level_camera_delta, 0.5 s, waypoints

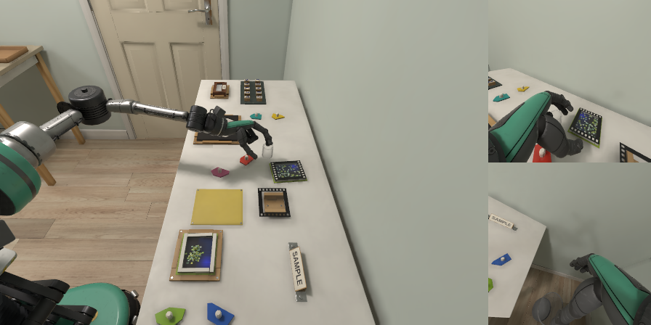R -160 366 8, 0 100 -1, 95 0 -30, 96, tips 15 -12 123, 21 106 124, 4 106 125, -13 107 122, -28 104 102. L 60 526 634, 62 68 -39, -65 17 -74, 56, tips 15 -11 125, 24 -82 126, 7 -82 125, -10 -40 66, -22 -39 60. Base. Camera 1410, 1 68 73, 100 -1 0

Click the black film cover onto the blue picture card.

R500500500t500500500 L519501397533544535501t500500500i500500500r500500500l500500500 B500500500
